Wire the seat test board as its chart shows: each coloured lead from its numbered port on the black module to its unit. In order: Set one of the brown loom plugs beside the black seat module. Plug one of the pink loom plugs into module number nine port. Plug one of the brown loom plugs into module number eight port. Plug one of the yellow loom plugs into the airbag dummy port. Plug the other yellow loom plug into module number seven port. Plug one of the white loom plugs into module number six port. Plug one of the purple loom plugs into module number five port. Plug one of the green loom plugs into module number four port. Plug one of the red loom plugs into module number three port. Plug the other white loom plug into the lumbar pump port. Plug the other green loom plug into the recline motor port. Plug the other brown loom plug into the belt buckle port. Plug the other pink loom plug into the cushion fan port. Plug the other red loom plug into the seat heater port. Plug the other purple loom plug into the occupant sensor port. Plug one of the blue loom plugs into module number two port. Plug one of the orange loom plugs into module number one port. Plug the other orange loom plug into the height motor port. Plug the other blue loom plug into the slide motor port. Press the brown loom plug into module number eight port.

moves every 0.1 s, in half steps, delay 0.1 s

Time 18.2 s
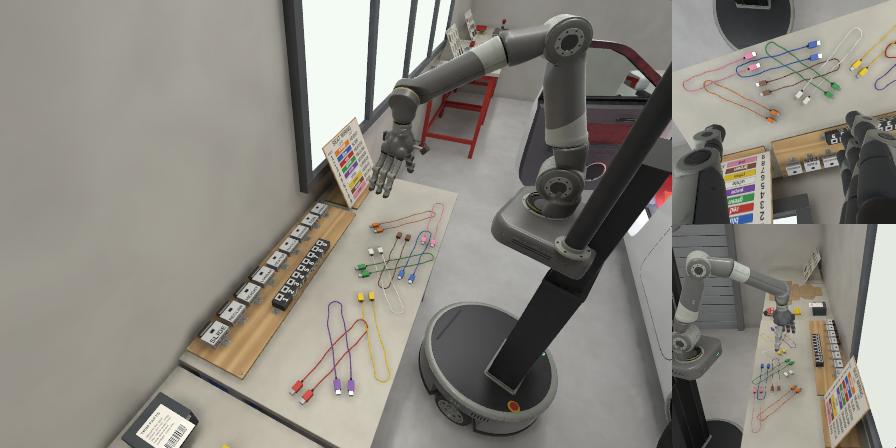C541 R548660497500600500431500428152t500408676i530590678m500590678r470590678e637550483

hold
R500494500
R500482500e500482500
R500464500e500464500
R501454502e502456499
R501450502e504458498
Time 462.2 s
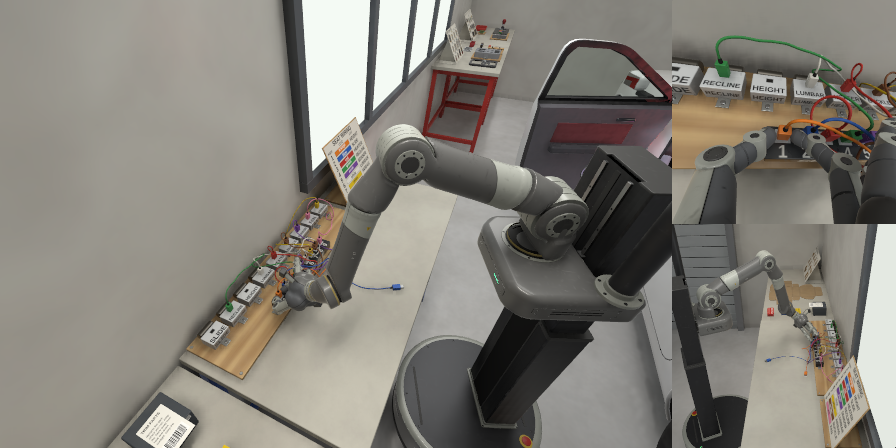C541 R453721420438565544546485587019t500477676i530622659m500519678r470622659e533586403

R525474483
R534462475m500502500r500504496
R541442474m500499500r500503497
R549424481500498497500
R562422501503486485500
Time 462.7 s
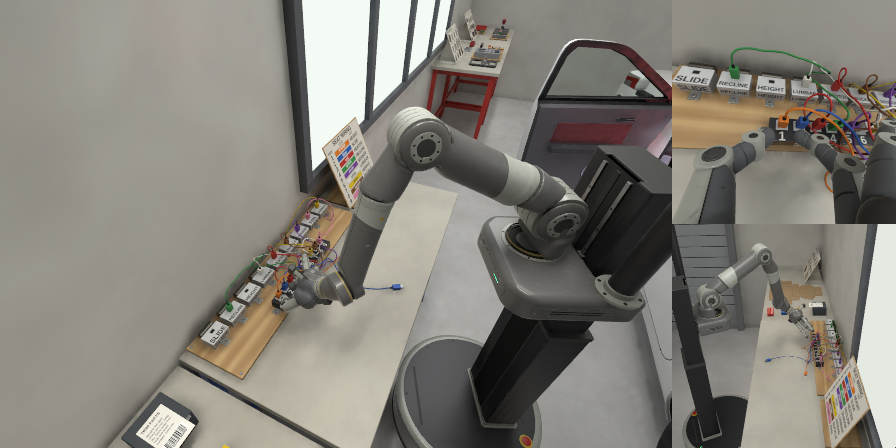C541 R462710415437565543546486588025t500475676i530622659m500523678r470621660e538575401

R574430525506472469500e572400542
R577456556507464461500r500503497
R576484578506460459500
R576500585504460458500
R576502588504462458500r500503497
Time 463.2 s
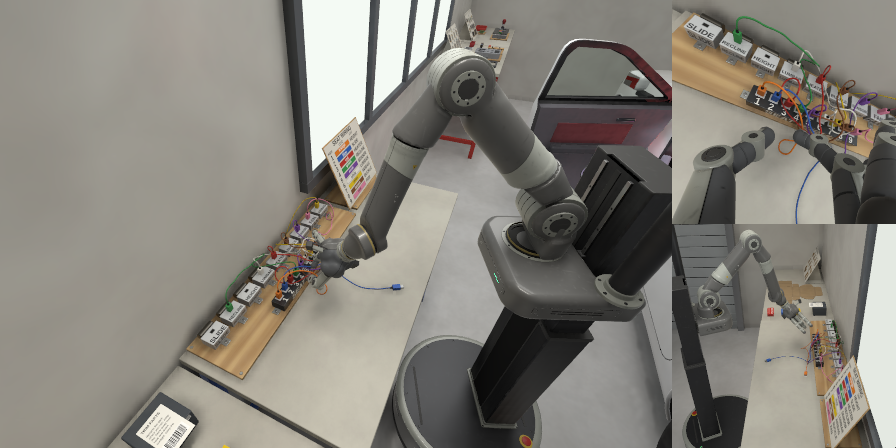C541 R480698424446578532516473595024t500475676i530622659m500523678r470620661e555552411

R570502580505466462500
R561504572505468465500r500503497
R556506566505470468500r500506495
R554504564503470469500
R554502564503472469500r500508493
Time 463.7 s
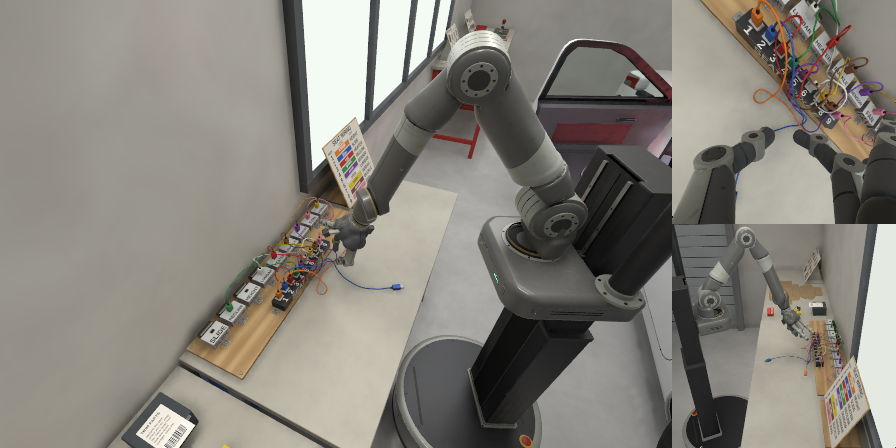C541 R501699446469593520471470591024t500475676i530622659m500523678r470620661e562546411

R558504569506470467500r500503497
R566506578508466462500
R572506586509462460500
R576506588507460458500
R575506586507462458500
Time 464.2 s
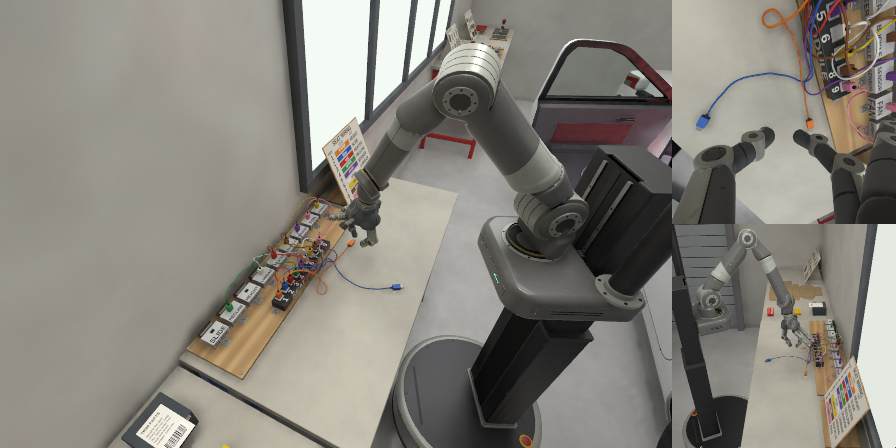C541 R519700467495598520434482573024t500475676i530622659m500523678r470624657e556551406

R574508585507462458500
R572512583507462458500
R572520583509460460500
R556540563507464464500
R532560536507472471500
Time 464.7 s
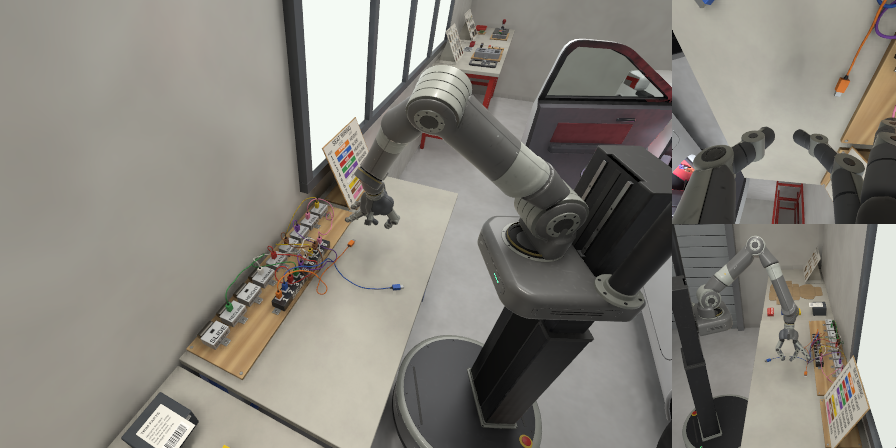C541 R540703490523593529410509543024t500475676i530622659m500523678r470624657e547561411

R513562516505482481500
R504546505504492492500
R501526502
hold
R499502498
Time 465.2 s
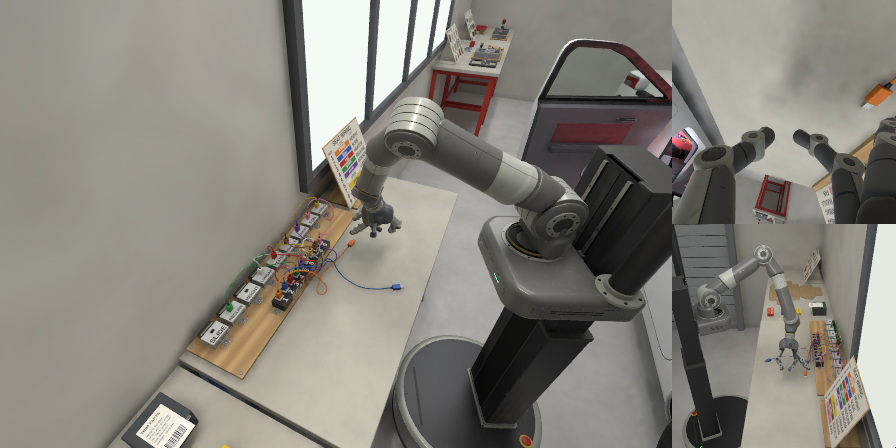C541 R543715493531589534408519533024t500475676i530622659m500523678r470624657e537575411

hold
hold
R500514500
R499526498
R497534500
R497536500
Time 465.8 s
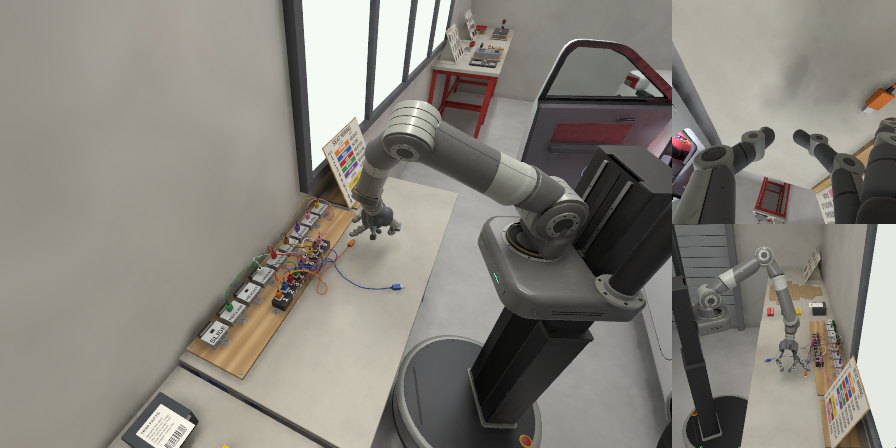C541 R543718493530589534407519533024t500475676i530622659m500523678r470624657e536578412

R500536500e486532501
R500530500e488528502
R499522498
R500514500i500502498
R500510500i500502498
